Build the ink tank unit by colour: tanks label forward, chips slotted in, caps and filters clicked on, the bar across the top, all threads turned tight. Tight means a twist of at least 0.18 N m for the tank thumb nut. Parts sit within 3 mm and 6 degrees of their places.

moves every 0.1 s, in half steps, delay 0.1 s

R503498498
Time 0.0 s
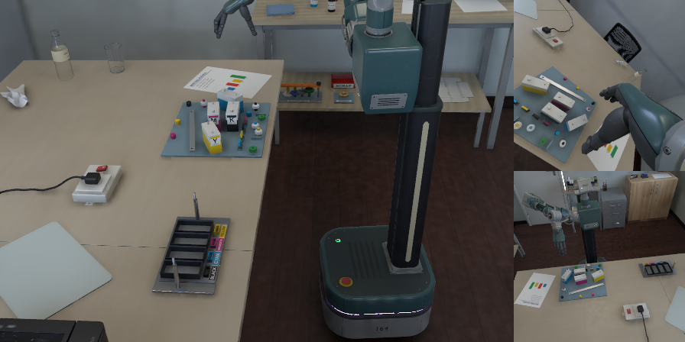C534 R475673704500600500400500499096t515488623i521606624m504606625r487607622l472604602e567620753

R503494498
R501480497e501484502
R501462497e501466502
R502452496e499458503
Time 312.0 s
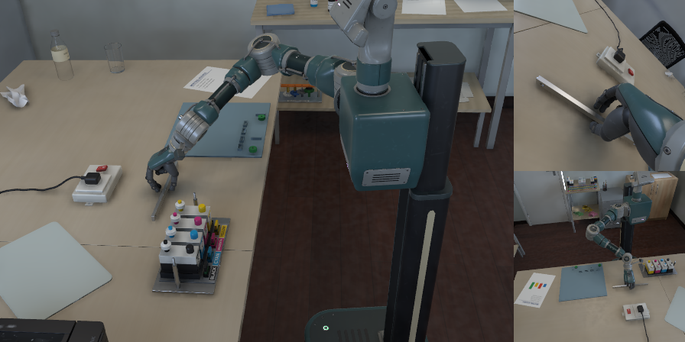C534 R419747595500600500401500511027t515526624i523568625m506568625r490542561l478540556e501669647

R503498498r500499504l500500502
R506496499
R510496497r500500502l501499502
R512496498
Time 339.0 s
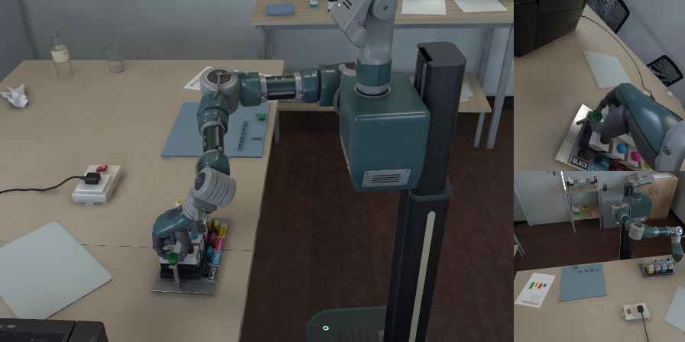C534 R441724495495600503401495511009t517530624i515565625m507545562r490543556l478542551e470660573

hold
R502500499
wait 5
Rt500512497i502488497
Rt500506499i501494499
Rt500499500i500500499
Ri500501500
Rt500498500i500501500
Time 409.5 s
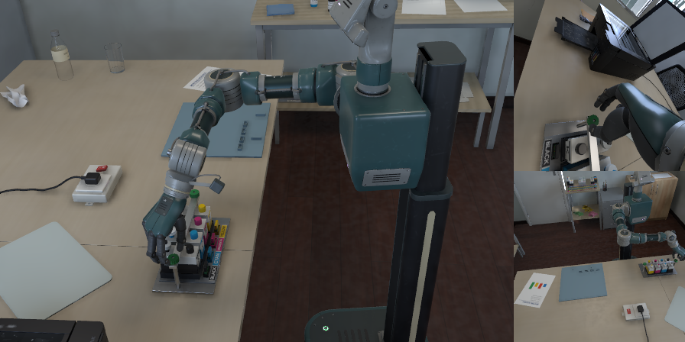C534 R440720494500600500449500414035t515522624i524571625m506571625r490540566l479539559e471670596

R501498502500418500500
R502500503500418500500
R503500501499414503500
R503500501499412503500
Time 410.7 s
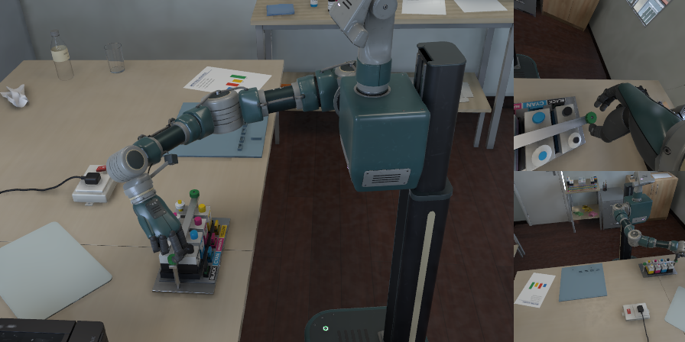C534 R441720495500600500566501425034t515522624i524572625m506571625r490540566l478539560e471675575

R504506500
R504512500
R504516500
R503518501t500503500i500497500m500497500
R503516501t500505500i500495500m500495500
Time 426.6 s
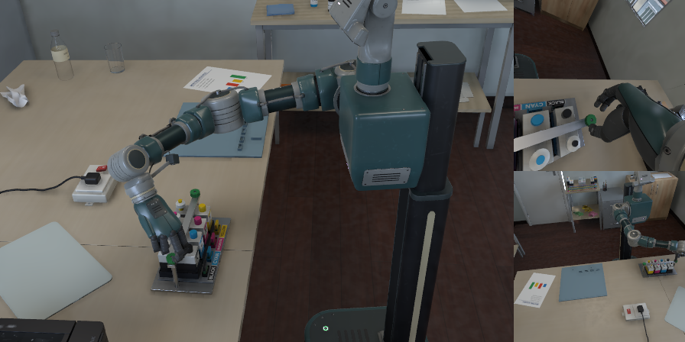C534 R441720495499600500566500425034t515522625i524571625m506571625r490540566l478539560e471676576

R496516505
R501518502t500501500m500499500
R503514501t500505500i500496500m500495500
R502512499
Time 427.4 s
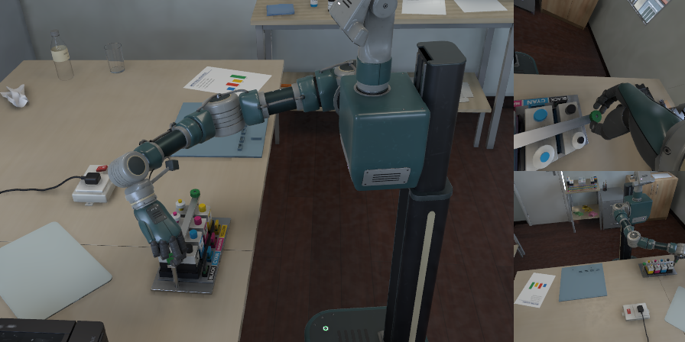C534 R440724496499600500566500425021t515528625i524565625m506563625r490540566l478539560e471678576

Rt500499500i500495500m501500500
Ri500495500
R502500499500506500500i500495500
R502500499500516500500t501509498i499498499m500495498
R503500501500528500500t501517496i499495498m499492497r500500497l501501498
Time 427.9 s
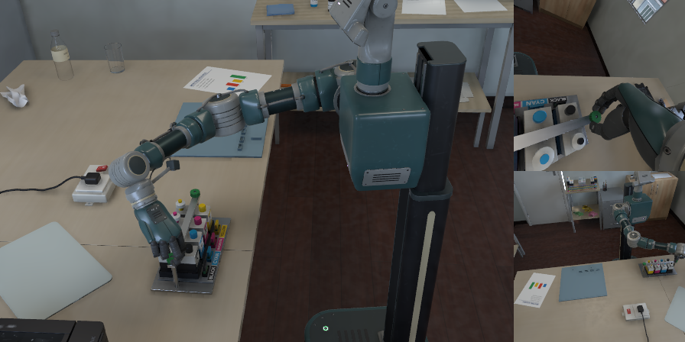C534 R440724496499600500564500423020t515526625i524560626m507563626r490540566l478539560e471678576

R503500501500540500500t502518495i498494497m499492497
R502500499500552500500t503519494i498492497m499491496r500500497l501501497
R502500499500562500500t504521493i498491497m499488495r500500497e502496556
R502498499500566500500t506524492i498490497m499487495l500500498
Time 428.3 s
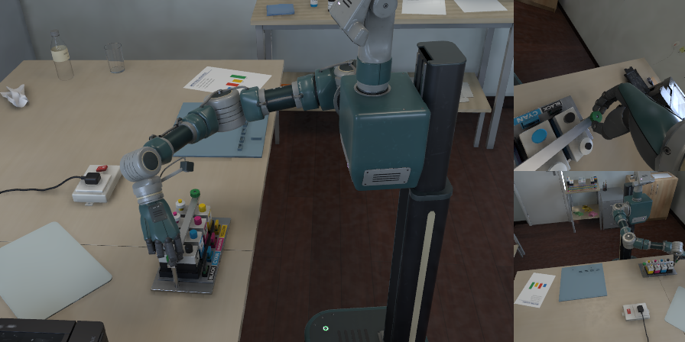C534 R440724496499600501531501405016t511530624i524560625m506563625r490541562l479540556e472679588

R501498497497568499500t509525491i498489496m499485494r500500497l500500498
R499498498497556499500t512525491m500485493l500500498
R499498498500538500500t515525491m500485493r500500497l500501498
R501500497500492500500t517525491m500484493l500501498
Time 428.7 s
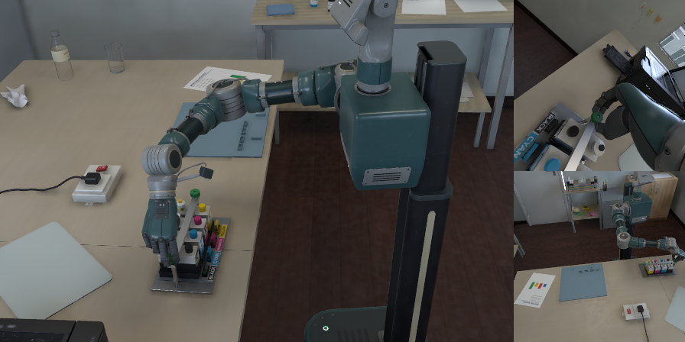C534 R440724496499600500495500400014t506532623i524557624m506563626r491540559l479540554e472678595

hold
R501500497500490500500t518525491r499501498l500501498
hold
Rt518526490m498483492
R501500497500504500500i497490496r500502499
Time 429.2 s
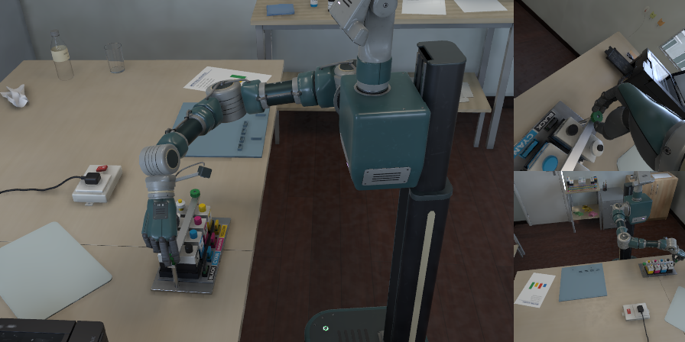C534 R440724496499600500502500400014t508531623i525558624m507563626r490541556l478542551e472678594

R501498497500518500500t519526490
R498498497500532500500
R498498497500538500500t520527489
R498498497500538500500
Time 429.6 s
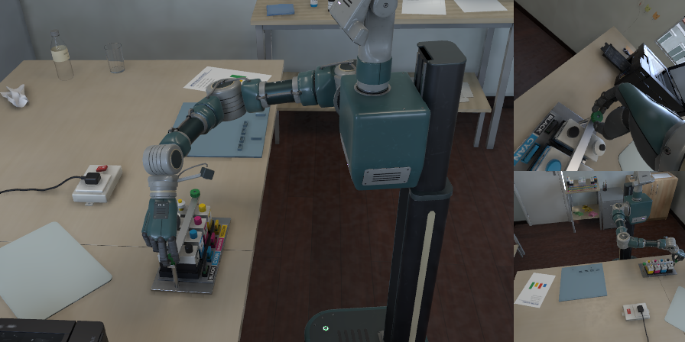C534 R440724496499600500489500401014t508531624i525557624m506563625r490543556l478542551e472677596

R498498497500530500500
R495496499500520500500t508525490i497491497m500481492e500484507
R494498506500516500500t492511496i498493498m500487495
R498498508500514500500t491510496i498491497
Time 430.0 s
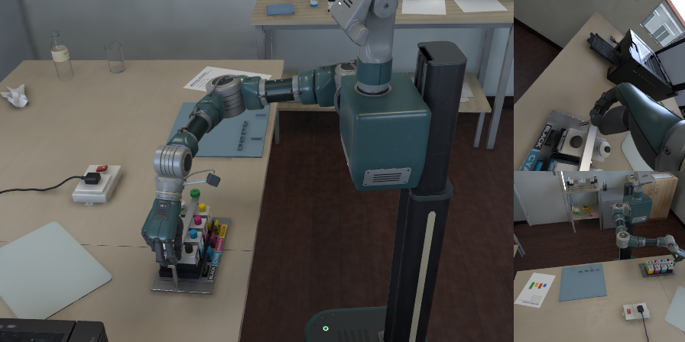C534 R440724495500600499473499404000t527547619i523555623m506558624r490543556l478542551e472675597

R500498509503514501500t492511496i499490497m498488495
R498500508503514501500i499489496m499487494
Rt493511495m499486493
Rt493512494i498488495m499485493
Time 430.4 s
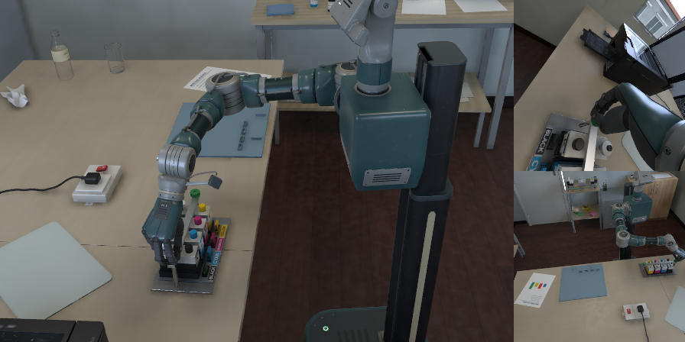C534 R440724494500600499463499407000t525547620i524556625m506559626r490543556l478542551e472674597

Rm499485493
hold
R501500502500500500500
hold
hold
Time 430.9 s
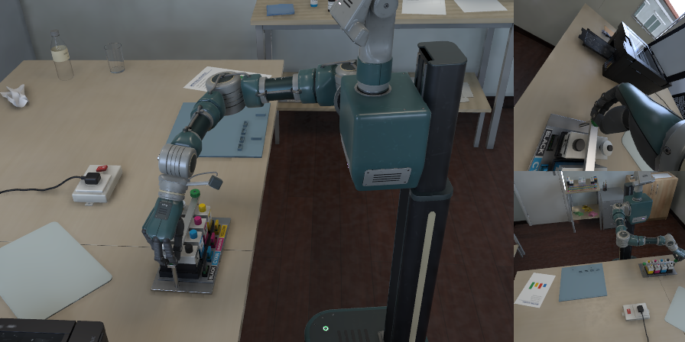C534 R441724494500600498463498407000t524547620i524555625m505557625r490543556l478542551e472674597

Rm500486493
R503498501500500500500
Rt494513494
hold
Rt495512494i497488496
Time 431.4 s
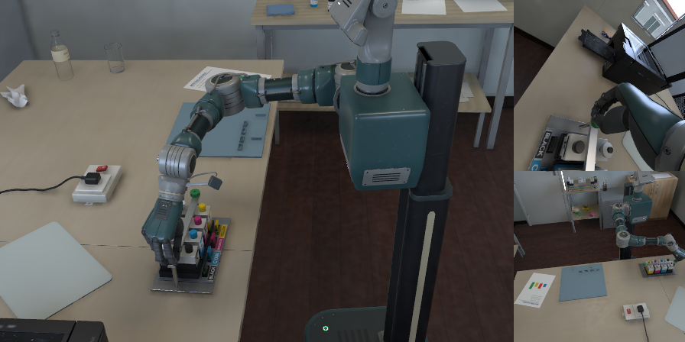C534 R440724494500600498463498407000t524547620i524555625m507556625r490543556l478542551e472674597

Ri497489496
Rt494506496i498493497m499491495r500500501l500500501
Rt492491501i500505500m499503498r500499504l501499504
Rt491476503i501515501m500513500r500498508l501498506
Rt492473505i501517502m500515501r500499505l501498507
Rt492474504i500512501m500512502l500499504
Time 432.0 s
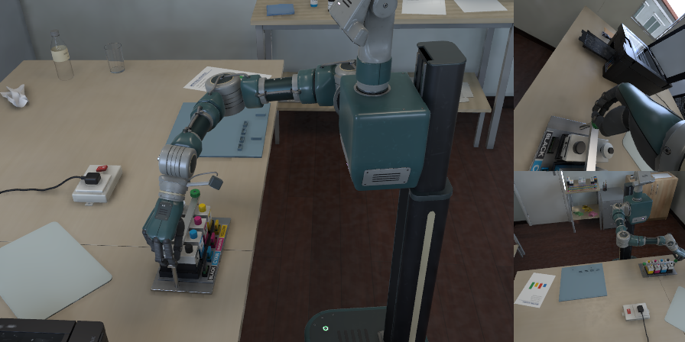C534 R441724493500600498463498407004t521541620i524561625m506560624r490541560l479540555e472674597

Rt494482502r500500502
Rt499496500m500501500l500500501
Rt501504500i500500499r500500502
R503488498503498501500t502506500i500499499r500500502
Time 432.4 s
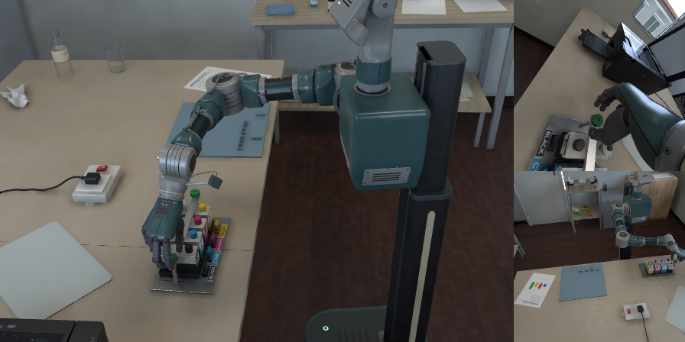C534 R441724494500600498463498407042t513515624i524573626m506571626r490541564l478539559e472674597

R502474499503492501500t501504500
R500474500503470501500r500499501
R500486500503442501500t500502500i500499500
R499498503501422502500
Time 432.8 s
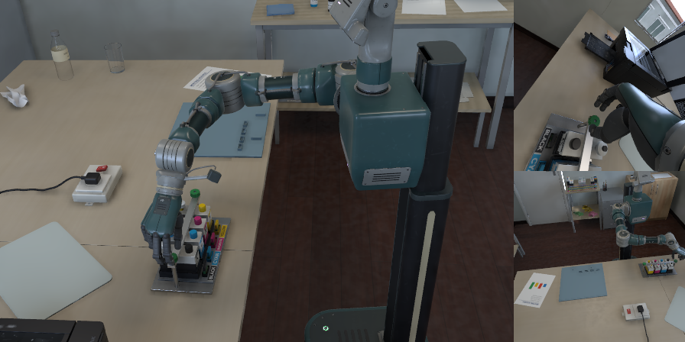C534 R441720494500600499472500404036t515521624i524572625m506571625r490541566l479539560e472673596

R499500503501414502500
R498500504501414502500
R499498503501416502500
R501498502501430502500
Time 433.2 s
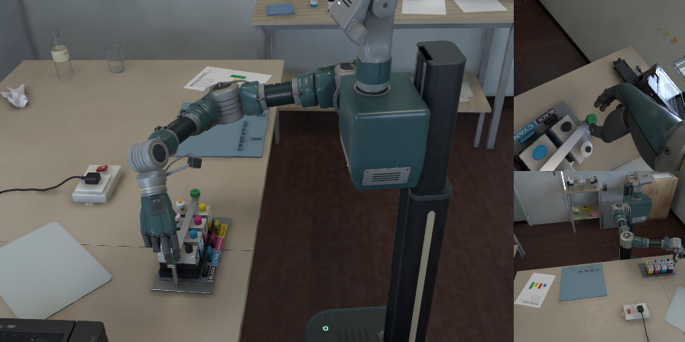C534 R440720495500600501530500405034t515522624i524571625m506571625r490540566l479539560e471677587

R502500499501450502500
R501500502501470502500
Re499488487
hold
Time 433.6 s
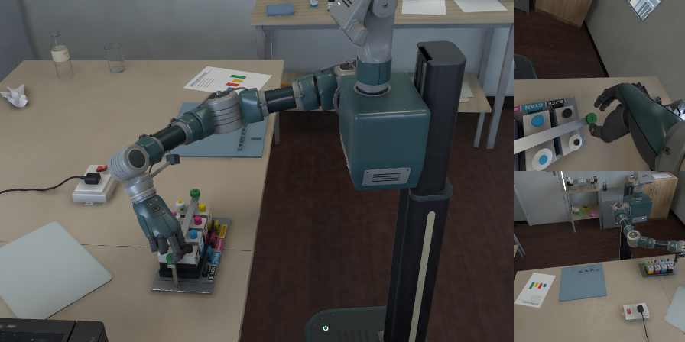C534 R440720496500600500564501423034t515522624i524571625m506571625r490540566l479539560e471677576

hold
hold
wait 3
R502502499
hold
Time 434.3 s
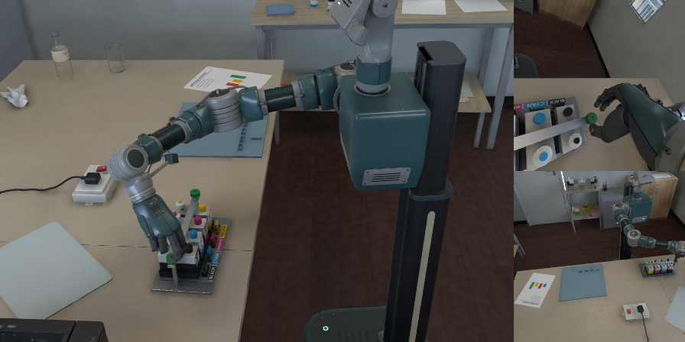C534 R440720496499600501565501424034t515522624i524571625m506571625r490540566l479539560e471675576

hold
hold
R504502500
R504508500
R503514501
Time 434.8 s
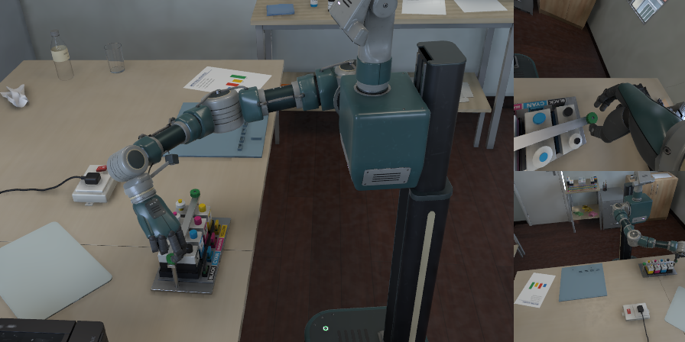C534 R440721496499600501565501424034t515522624i524571625m506571625r490540566l479539560e471676576

R502516499t500502500i500497500m500497500
R502514499t500504500i500495500m500495500
R502510499i500495500m500495500
Rt500504500i500495500m500495500
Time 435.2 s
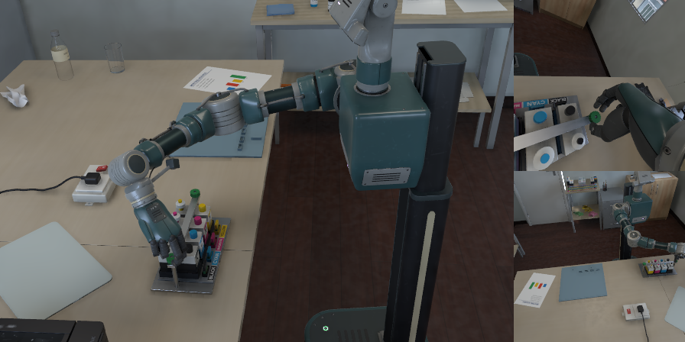C534 R440724496499600501565501424027t515525624i524567625m506567625r490540566l479539560e471677576

Rt500503500i500495500m500495500
R503500498t500503500i500495500m500495500
Rt500499500i500495500m500494500
Ri500494500m500500499
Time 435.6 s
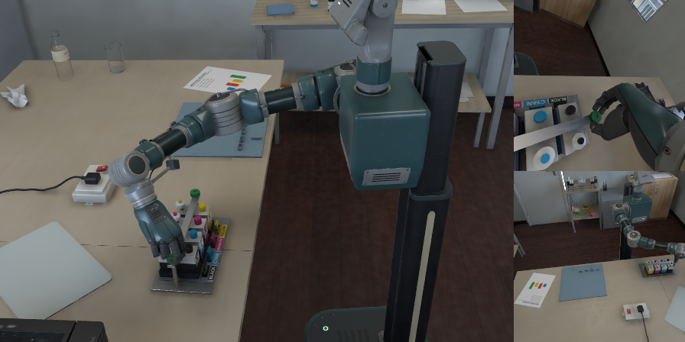C534 R440724496499600501565501424020t515527624i524562626m506563626r490540566l479539560e471678576

R502500499500502500500t500502500i500499500m500498499
R501500502500508500500t501513497i499496498m500494497r500500499l500500499
R501500502500518500500t502521494i498493496m499490496r500500497l501500497
R502500499500532500500t502520494i498491497
